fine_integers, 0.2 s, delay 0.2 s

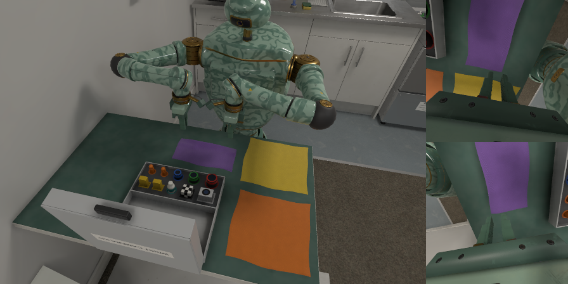R 410 -167 107, -1 0 -100, 99 12 -1, 18. L 395 27 108, 0 -1 -100, -99 -11 0, 18. Base. Camera 1160 207 798, -69 -23 -69, -33 95 1
40952,-16693,10683,-20847,-23407,116,1795,39513,2681,10758,23342,-20989,90,1793,0,0,0

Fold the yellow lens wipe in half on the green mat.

40935,-15337,10579,-20894,-23462,95,3461,39478,4026,10679,23347,-20991,89,3768,-10,-4,-3
